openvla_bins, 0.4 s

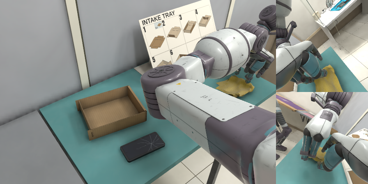R 460 -98 1112, -14 87 47, -83 15 -53, 27, tips 21 25 153, 22 91 155, 8 54 92. L 494 -65 1074, -5 71 71, -84 36 -41, 27, tips 22 -25 153, 22 -91 155, 9 -54 93. Base. Camera 710, -1 -76 -65

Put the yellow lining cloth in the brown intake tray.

126 118 118 138 137 115 58 128 128 128 128 128 128 128 128 128 127 118 118 128 128 128 58 128 128 128 128 128 128 128 128 128 128 128 128
